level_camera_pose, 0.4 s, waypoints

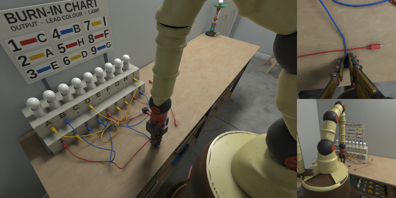R 49 666 382, -1 100 1, 73 0 68, 12. Base. Camera 688, 2 70 72, 100 -2 0
R512667345499600501573500568012 B500500500

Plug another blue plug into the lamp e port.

R513667345499600500573500568028
